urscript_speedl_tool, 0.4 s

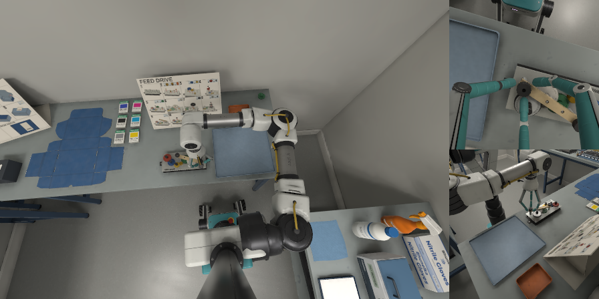R -128 908 284, 0 100 0, -99 0 17, 32, tips 0 -22 199, 20 11 200, -20 11 200. Base. Camera 1790, 0 93 36, 100 0 0

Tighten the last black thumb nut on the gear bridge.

speedl(in_tool([0.001, 0.001, -0.001, 0.00, 0.00, 0.18]), a=5)
rq_move(227)
set_thumb([0.000, 0.019, 0.000])
set_index([-0.013, -0.007, 0.000])
set_middle([0.009, -0.004, 0.000])
set_base([0.000, 0.000, 0.000])
